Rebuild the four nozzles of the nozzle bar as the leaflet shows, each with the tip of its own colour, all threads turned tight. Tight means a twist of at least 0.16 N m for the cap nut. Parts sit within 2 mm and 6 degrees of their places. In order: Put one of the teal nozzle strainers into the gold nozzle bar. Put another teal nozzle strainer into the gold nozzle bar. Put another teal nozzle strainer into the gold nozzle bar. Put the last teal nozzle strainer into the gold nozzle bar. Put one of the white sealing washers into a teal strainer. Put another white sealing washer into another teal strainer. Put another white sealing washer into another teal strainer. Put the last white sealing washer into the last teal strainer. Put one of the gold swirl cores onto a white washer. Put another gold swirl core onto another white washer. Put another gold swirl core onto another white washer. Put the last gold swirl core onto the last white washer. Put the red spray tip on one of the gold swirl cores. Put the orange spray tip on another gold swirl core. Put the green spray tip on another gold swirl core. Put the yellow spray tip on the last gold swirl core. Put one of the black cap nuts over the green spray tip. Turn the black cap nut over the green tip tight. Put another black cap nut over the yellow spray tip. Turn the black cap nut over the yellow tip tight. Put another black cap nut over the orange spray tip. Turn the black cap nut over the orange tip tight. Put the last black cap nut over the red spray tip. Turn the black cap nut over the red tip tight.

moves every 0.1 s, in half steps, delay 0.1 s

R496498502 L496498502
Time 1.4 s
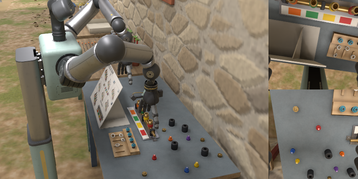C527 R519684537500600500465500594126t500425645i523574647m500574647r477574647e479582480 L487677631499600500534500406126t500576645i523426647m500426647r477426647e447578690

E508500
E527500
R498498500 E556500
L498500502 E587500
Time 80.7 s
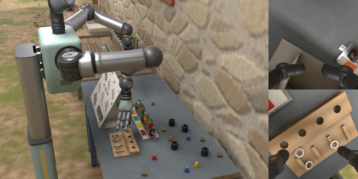C527 R487729584500597475480476405075t500453645i523600631m500545646r477600631e518616551 L488705709499600500570500429021t500521629i523398630m500482631r477398630e423604727

R464540482494474508500
R476536486496482506500
R490524494498490502500
R498512496498496500500
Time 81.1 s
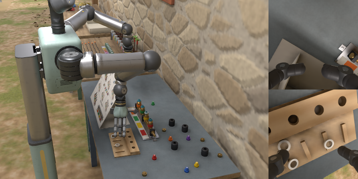C527 R480737581500596471499471404075t500453645i523600631m500545646r477600631e517623558 L488705709499600500570500429021t500521629i523398630m500482631r477398630e423604727

R498504498500498500500
R498500498
hold
hold
R498506498
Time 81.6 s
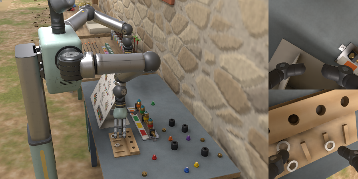C527 R480738581500596471501471404075t500453645i523600631m500545646r477600631e517624559 L488705709499600500570500429021t500521629i523398630m500482631r477398630e423604727

R498514498
R498520498498500500500
R500520498
R500514496
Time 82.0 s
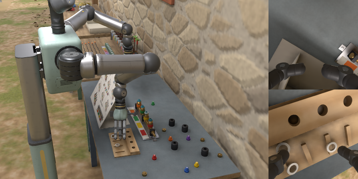C527 R480741581500595470500470405075t500453645i523600631m500545646r477600631e516627559 L488705709499600500570500429021t500521629i523398630m500482631r477398630e423604727

R500508496
R500506496
R500506496
R500504498
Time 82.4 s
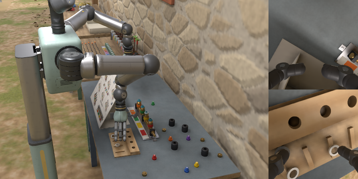C527 R480744581500595470501470405075t500453645i523600631m500545646r477600631e516629560 L488705709499600500570500429021t500521629i523398630m500482631r477398630e423604727

R502504498
R502502494
R502500488
R502498486
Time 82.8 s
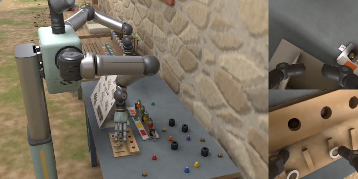C527 R481745581500595470500470405075t500453645i523600631m500545646r477600631e516629559 L488705709500600500570500429021t500521629i523398630m500482631r477398630e423604727

R502498484
R502500482
R502500484
R502498486
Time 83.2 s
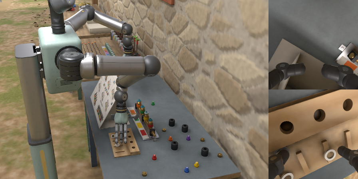C527 R482745578501595470500470405075t500453645i523600631m500545646r477600631e517629557 L488705709499600500570500429021t500521629i523398630m500482631r477398630e423604727

R502498488
R500498490
R498496494
R498490498
